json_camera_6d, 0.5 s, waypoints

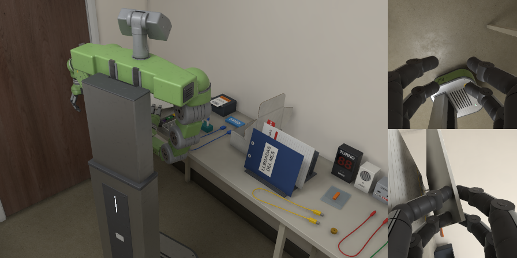R -207 -117 2188, 12 -70 71, 13 -69 -71, 0, tips 18 -6 146, 18 9 146, -18 8 146, -18 -7 145. L -611 -121 2140, -3 84 55, 86 -26 43, 33, tips 18 25 147, 18 -25 147, -18 -25 147, -18 25 147. Base. Camera 1198, 2 -83 -55
{"right": {"position": [-0.207, -0.117, 2.188], "rotation": [-0.984, -0.178, -0.009, 0.132, -0.693, -0.709], "gripper": 0.000, "thumb": [0.018, -0.006, 0.146], "index": [0.018, 0.009, 0.146], "middle": [-0.018, 0.008, 0.146], "ring": [-0.018, -0.007, 0.145]}, "left": {"position": [-0.611, -0.121, 2.140], "rotation": [-0.504, -0.485, 0.715, 0.864, -0.259, 0.433], "gripper": 0.033, "thumb": [0.018, 0.025, 0.147], "index": [0.018, -0.025, 0.147], "middle": [-0.018, -0.025, 0.147], "ring": [-0.018, 0.025, 0.147]}, "base": [0.000, 0.000, 0.000]}

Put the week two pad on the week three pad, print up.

{"right": {"position": [-0.207, -0.105, 2.195], "rotation": [-0.985, -0.171, -0.004, 0.137, -0.778, -0.613], "gripper": 0.000, "thumb": [0.018, 0.012, 0.137], "index": [0.018, -0.031, 0.113], "middle": [-0.018, -0.031, 0.113], "ring": [-0.018, 0.025, 0.127]}, "left": {"position": [-0.611, -0.121, 2.139], "rotation": [-0.504, -0.485, 0.715, 0.864, -0.259, 0.433], "gripper": 0.034, "thumb": [0.018, 0.025, 0.147], "index": [0.018, -0.025, 0.147], "middle": [-0.018, -0.025, 0.147], "ring": [-0.018, 0.025, 0.147]}, "base": [0.000, 0.000, 0.000]}
